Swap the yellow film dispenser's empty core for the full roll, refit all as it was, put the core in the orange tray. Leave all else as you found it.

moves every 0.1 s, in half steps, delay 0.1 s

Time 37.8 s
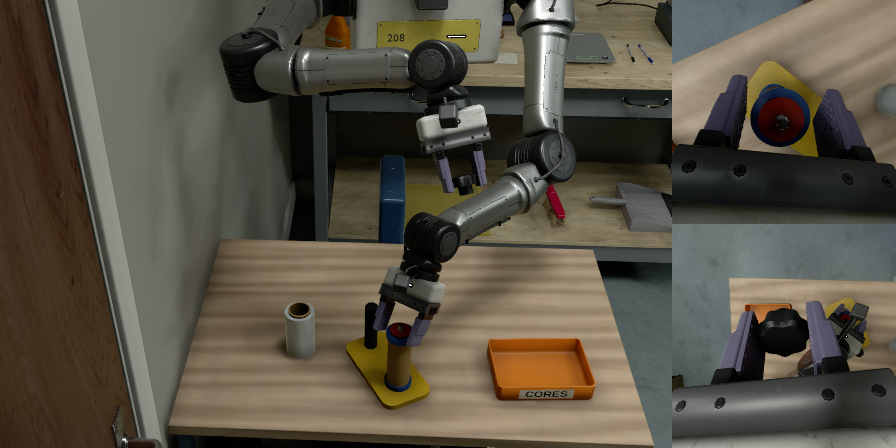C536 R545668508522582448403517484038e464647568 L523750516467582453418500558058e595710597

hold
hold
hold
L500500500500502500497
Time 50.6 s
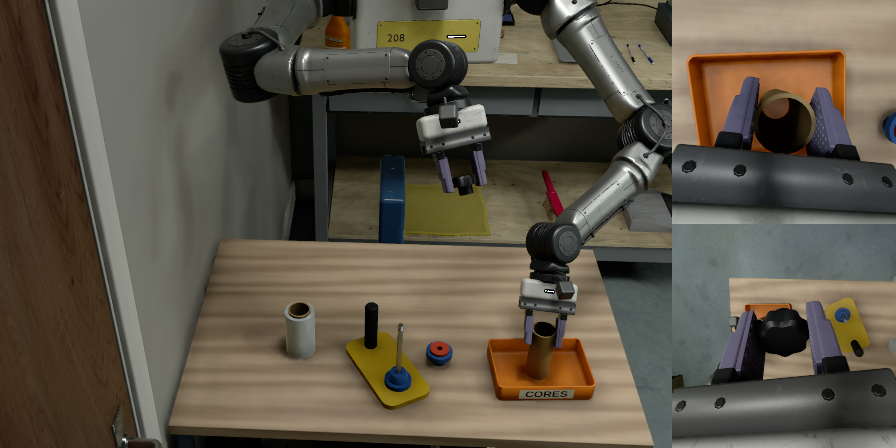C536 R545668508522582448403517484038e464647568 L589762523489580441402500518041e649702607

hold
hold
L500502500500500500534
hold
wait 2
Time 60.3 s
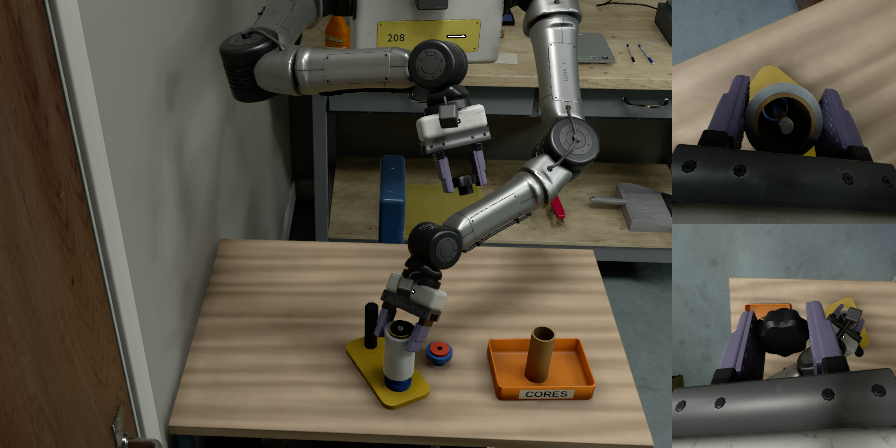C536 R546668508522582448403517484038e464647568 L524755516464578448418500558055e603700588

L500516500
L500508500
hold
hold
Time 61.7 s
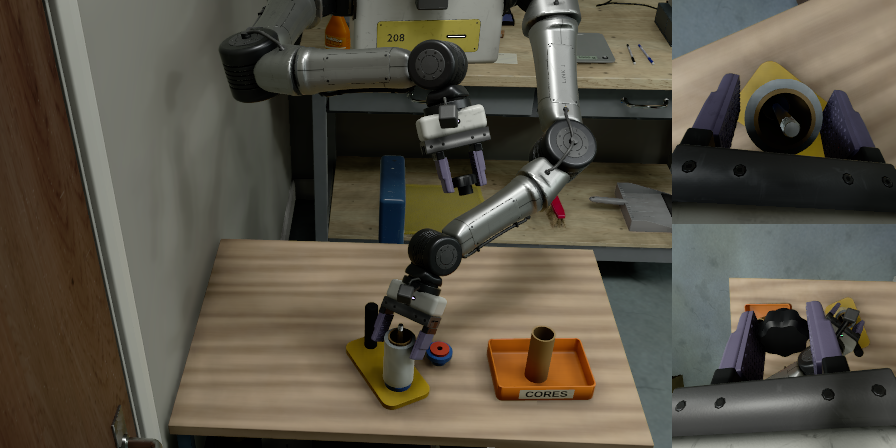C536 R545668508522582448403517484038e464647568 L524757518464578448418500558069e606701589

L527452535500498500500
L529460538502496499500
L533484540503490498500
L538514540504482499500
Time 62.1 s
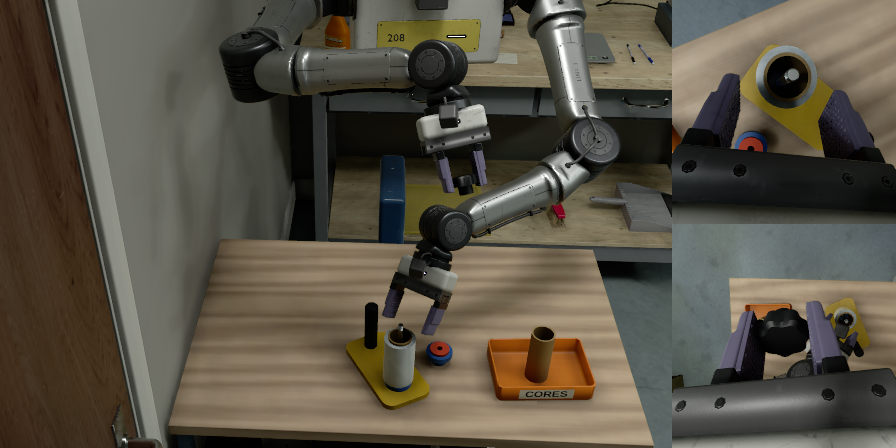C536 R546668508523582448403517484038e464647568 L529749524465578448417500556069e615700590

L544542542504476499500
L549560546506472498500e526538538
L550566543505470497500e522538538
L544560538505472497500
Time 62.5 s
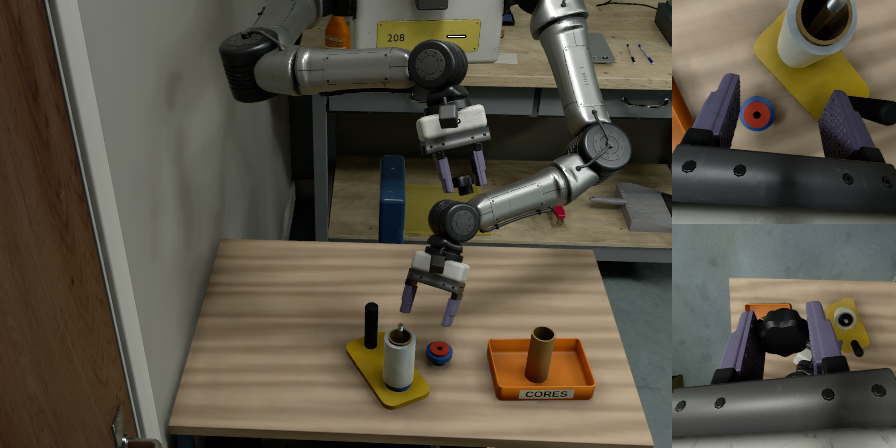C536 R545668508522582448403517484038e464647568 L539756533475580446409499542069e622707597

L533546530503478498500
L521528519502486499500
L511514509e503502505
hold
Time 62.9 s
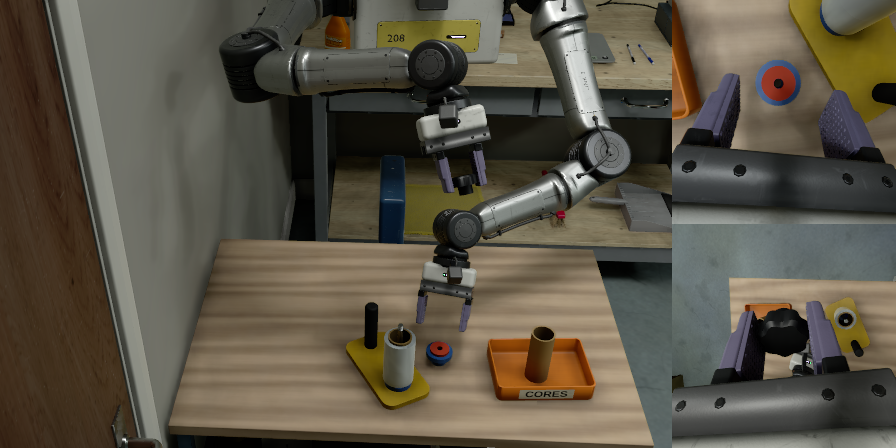C536 R545668508522582448403517484038e464647568 L546766540485582444404500526069e624713603

L502502499
hold
hold
L499506496
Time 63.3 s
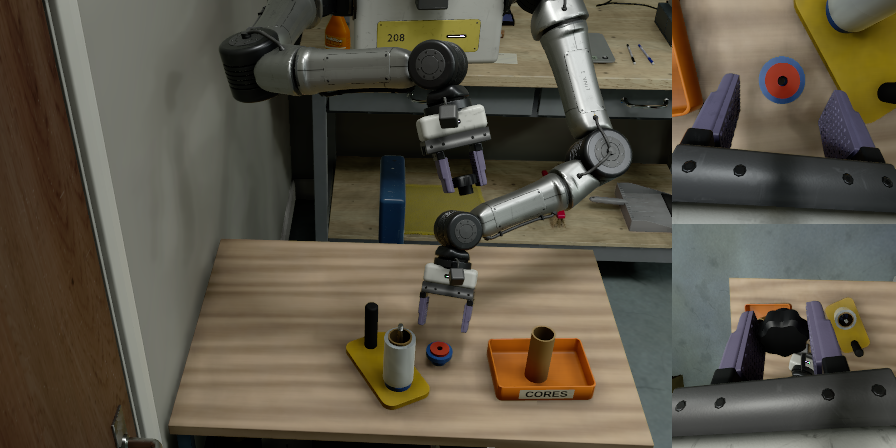C536 R545668508522582448403517484038e464647568 L547767540485582444403500526069e625713603

L498514490
L494524485
L493532480500498500497
L493536476
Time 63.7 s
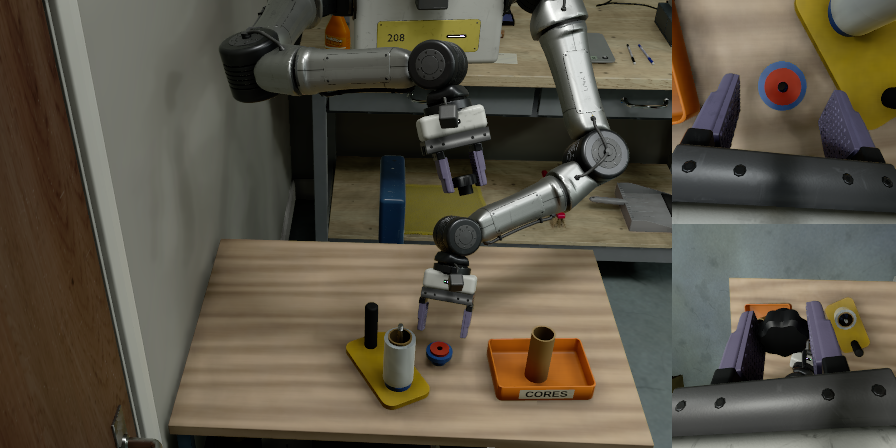C536 R545668508522582448403517484038e464647568 L546770538485582444403500526069e623713603

L496534476500500500500
L496526481500500500497
L496518488
L497508495500500500497
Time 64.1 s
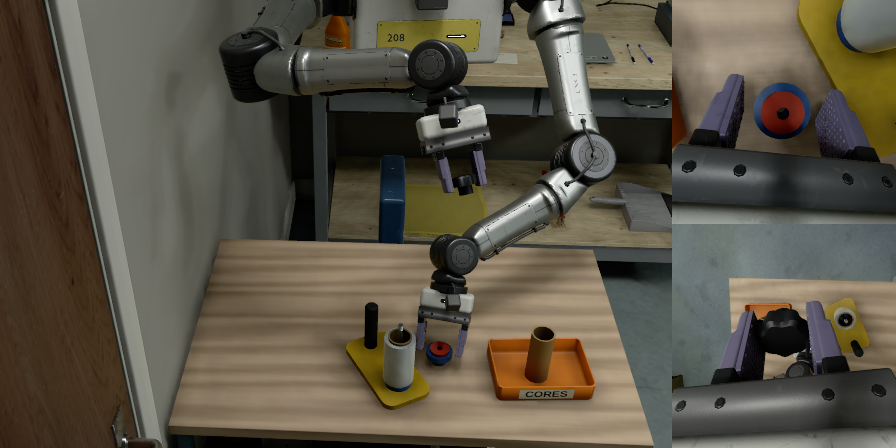C536 R545668508522582448403517484038e464647568 L545777533486582444403500525063e617714602

hold
hold
hold
L500500500500500500497
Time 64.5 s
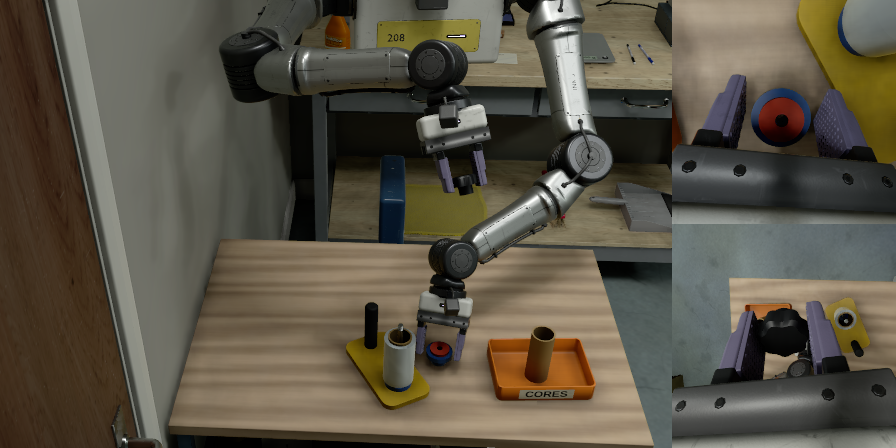C536 R546668508522582448403517484038e464647568 L545778533486582444403500525060e616714602

hold
L500500500500500500497
hold
L500500500500500500497
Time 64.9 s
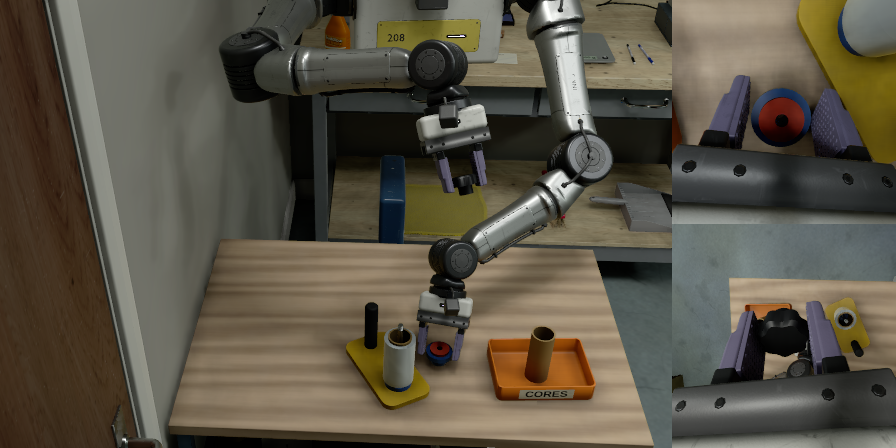C536 R545668508522582448403517484038e464647568 L545778533486582444403500525054e616714602

hold
L500500500500500500497
hold
L500500500500500500497
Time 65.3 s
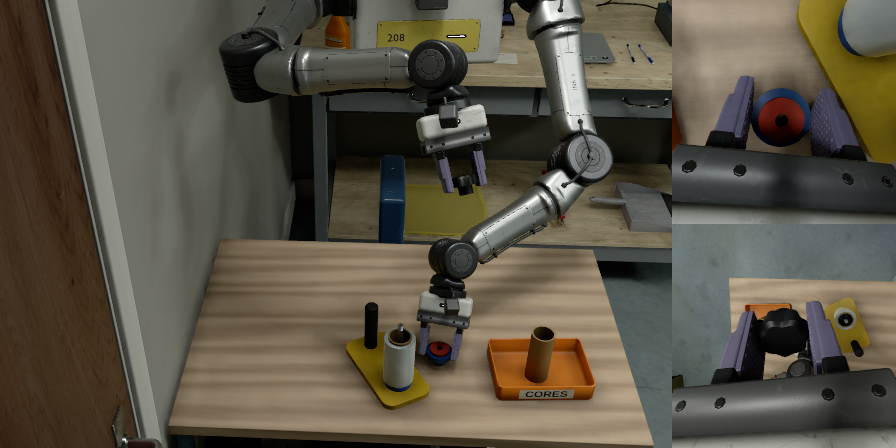C536 R545668508522582448403517484038e464647568 L545778533486582444403500525048e616714602

hold
L500498500
L500488500
L500472500
L499448498500502500500
L497424495e524472478
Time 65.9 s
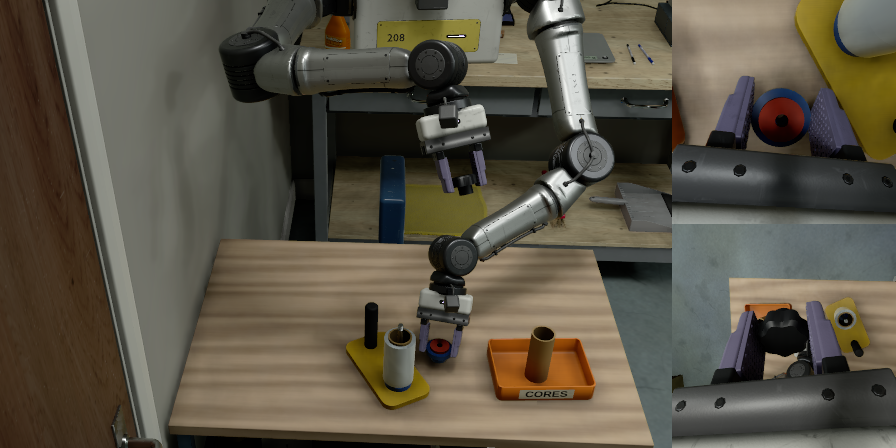C536 R545668508522582448403517484038e464647568 L545775533486582444403500525048e617714602

L489404488500506500500e520462469
L480398482500510500500e512456465
L469398477500514500500
L464402474500516500500
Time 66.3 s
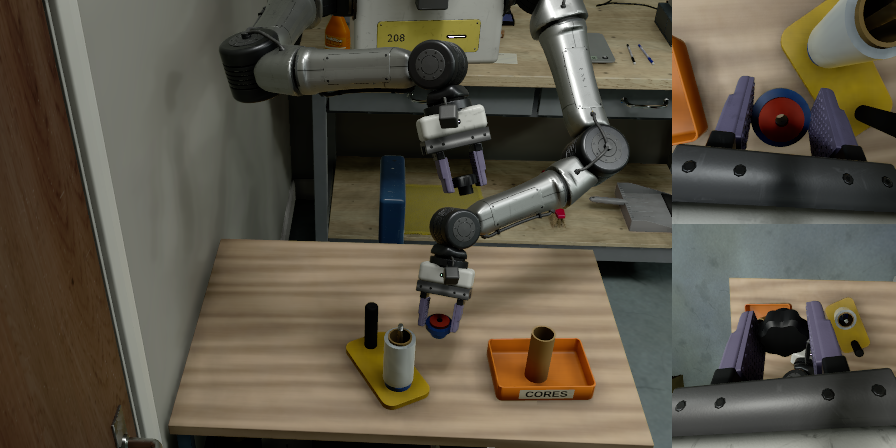C536 R545668508522582448403517484038e464647568 L543756531483582445404500530048e621706596

L454414466500520500500
L447432459500524500500
L442460455500528500500
L445484456500528500500
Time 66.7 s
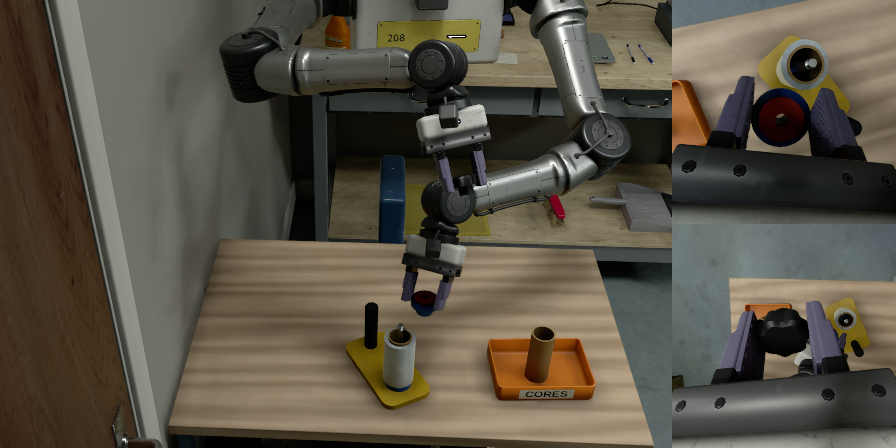C536 R546668508522582448403517484038e464647568 L533738524475582448410500543048e616696588

L457500467500520500500
L473506480500512500500
L489506491500506500500
hold
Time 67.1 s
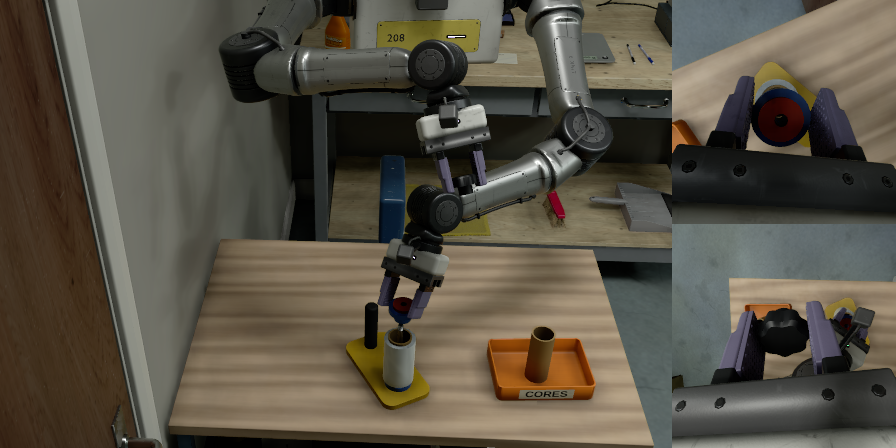C536 R545668508522582448403517484038e464647568 L524737517468582453418500557048e606692584

hold
hold
L500508500
L500518500
L500526500
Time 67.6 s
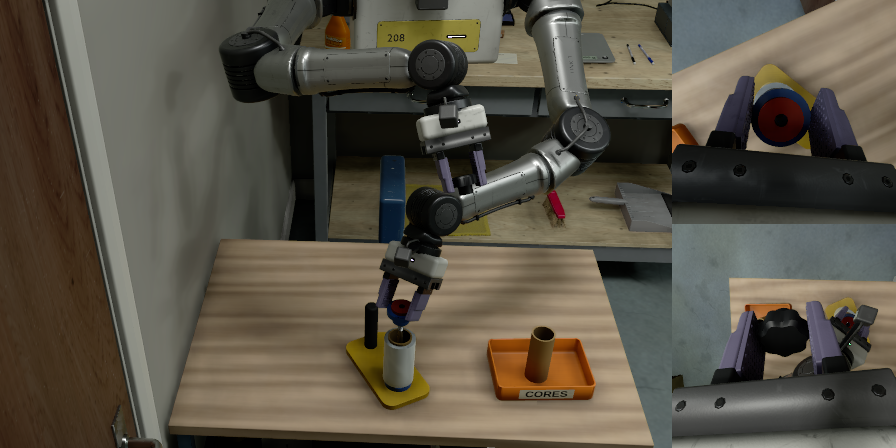C536 R545668508522582448403517484038e464647568 L523738516467582453418500557048e605693584

L501530502
L501532502
L500530500
L500528500
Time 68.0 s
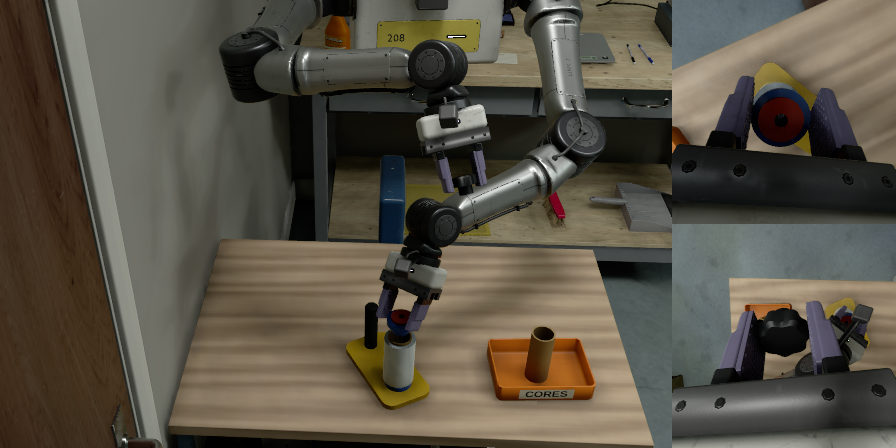C536 R545668508522582448403517484038e464647568 L523744516467582453418500557048e604695585

L500526500
L500524500
L500520500
L500510500
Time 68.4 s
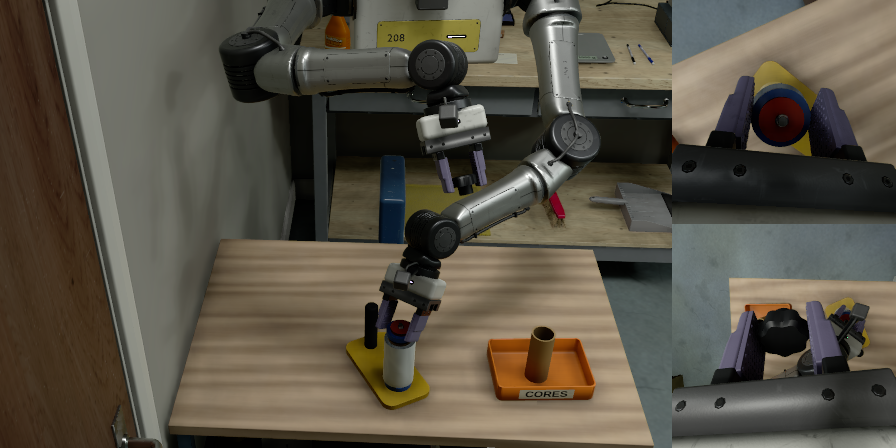C536 R545668508522582448403517484038e464647568 L523749516467582453418500557048e603697587

hold
hold
L501502502500500500517
hold
hold
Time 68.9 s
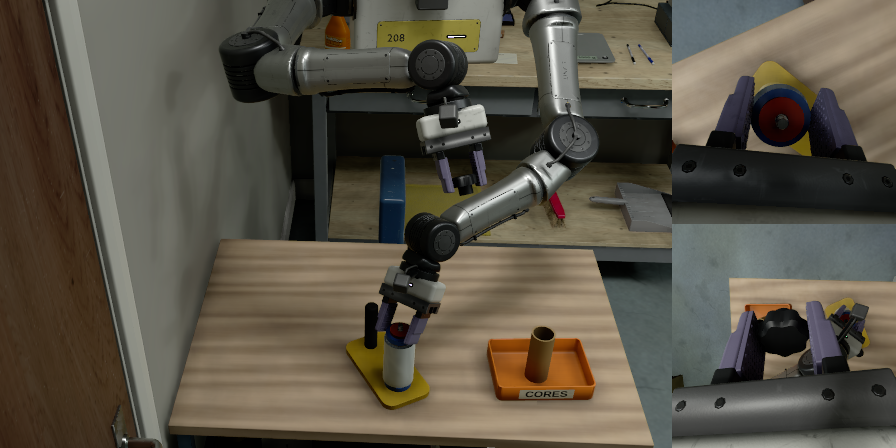C536 R545668508522582448403517484038e464647568 L523750516467582453418500558048e602697587

hold
hold
hold
R498506501 L501494502
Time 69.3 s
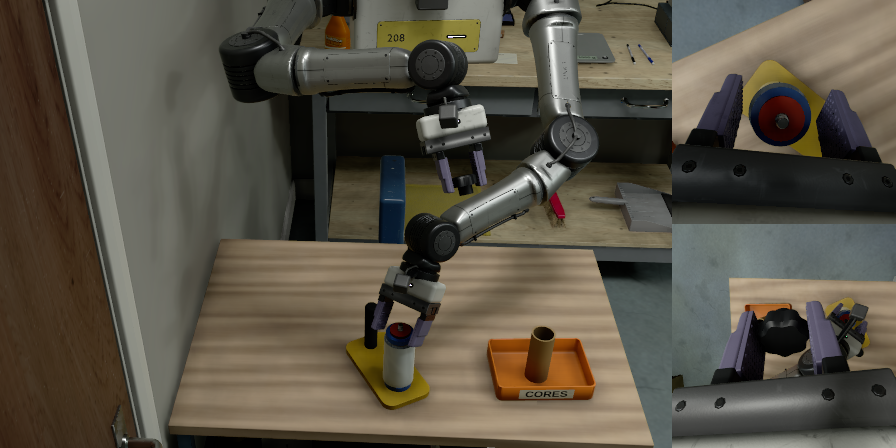C536 R545668508522582448403517484038e464647568 L523751517467582453418500558065e602698587

R495516503502496503500 L506486508
R489536505507490507500 L513472518
R484558509511486509500 L517456527500502503500
R478582513516482513500 L513456540495506506500
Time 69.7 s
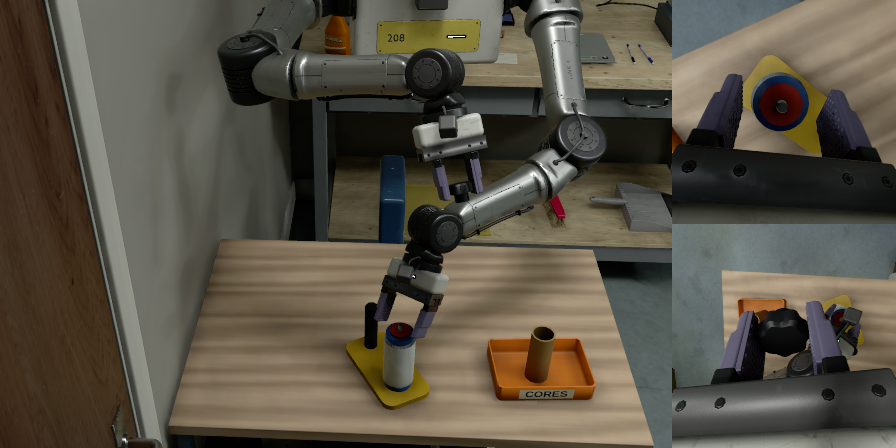C536 R544674509522585452403514480038e463648568 L525746519467582453418500558065e606697587

R473596517519476516500 L504472554490512510500
R471604518520474518500 L493496563484518516500
R468604517521474517500 L486512564482522520500e547534533
R468604517523474518500 L485532562479524519497e539542541
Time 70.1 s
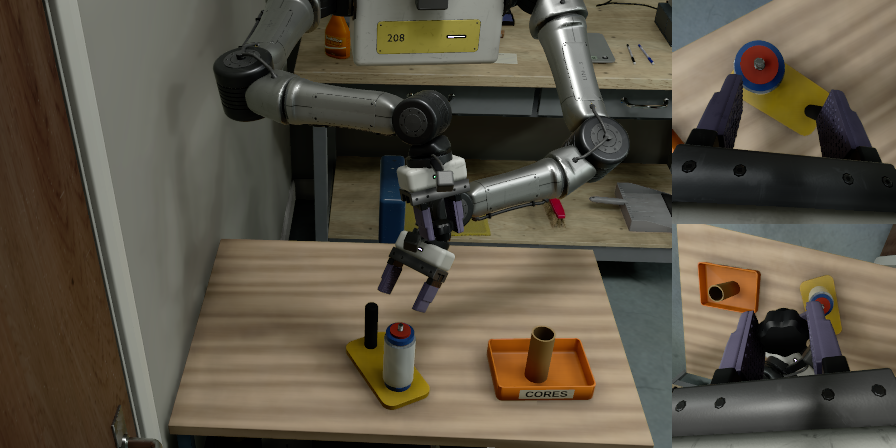C536 R538695512519593468407506465038e460656570 L525742531455574450425499566065e618700590

R468602517521476519500 L485552562478522521500e528552551
R469602519520476518500 L485566562481522521500e519558558
R469604519520474518500 L487566555484520519500e508562563
R470598516519476516500 L489552540488514514500e500556559
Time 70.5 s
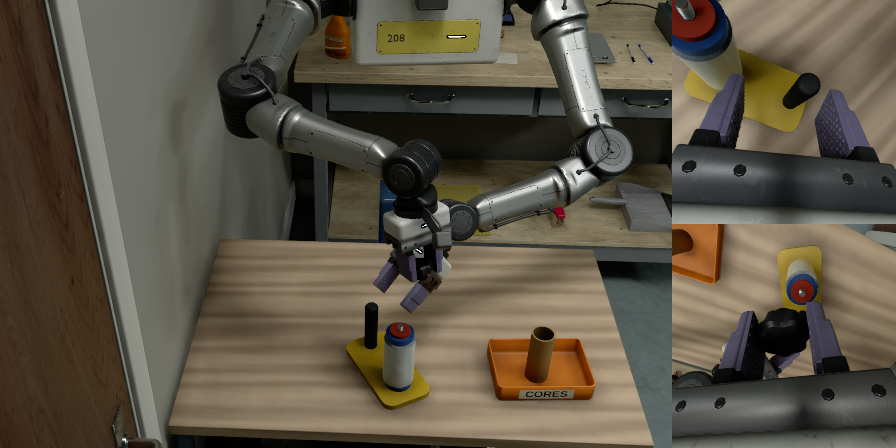C536 R531717516510599486414502448038e461664571 L522753544436558449437499578062e624710600

R473586514518478515500 L494536526491508509500e497538544
R480564509514484512500 L498518514495506503500e497520524
R486542505509490509500 L500508503498502501500e499508508
R494522502503494505500
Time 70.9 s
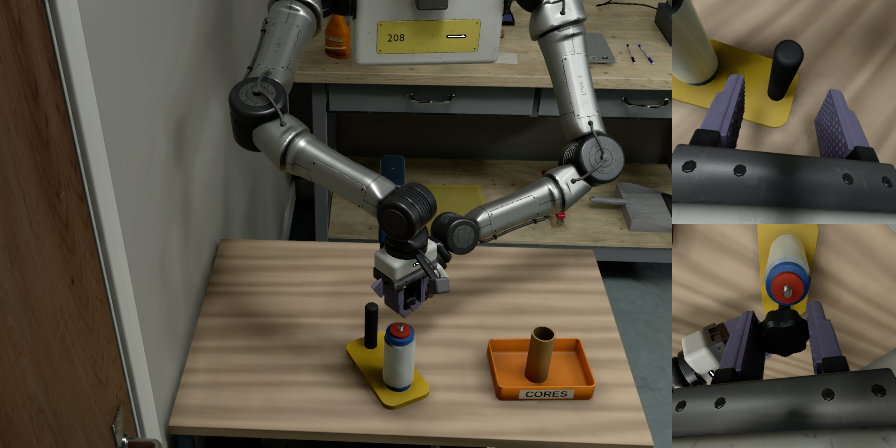C536 R526734519501600499423500437038e464672571 L521760549430552450442500581062e624719610

R497508502
L500498500
hold
hold
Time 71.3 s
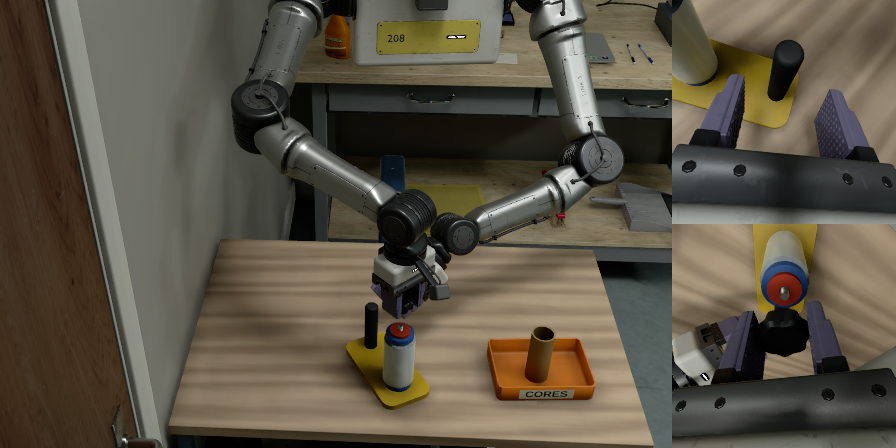C536 R525736519500600500424500435038e465673572 L521759549430552450442500581062e624719610

R500510500 L495508496500500500497
R500520500 L489516491e478508503
R498534501 L477524484e462514505
R497538500 L469528477e451514503
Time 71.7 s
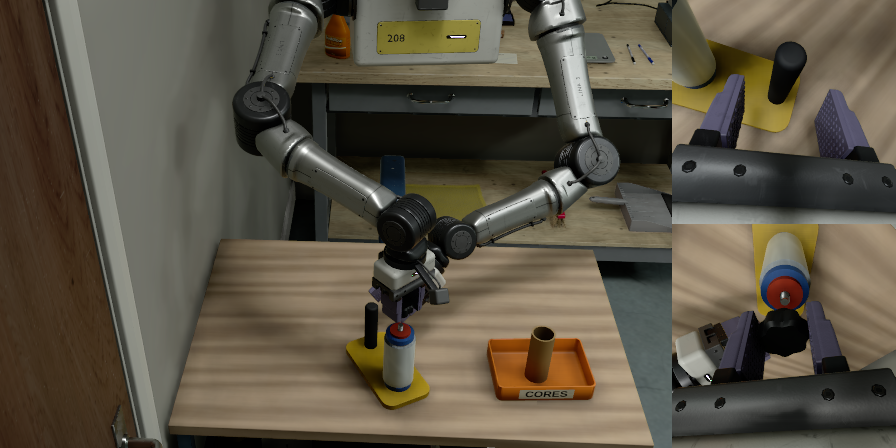C536 R525739519500600500424500435038e465674572 L519762548430552450442500581061e622720610

R497532500 L466530475500500500497e447512501
R499522498 L467530477e446508499
R500516500 L475524481500500500497e457506498
R500512500 L484516487
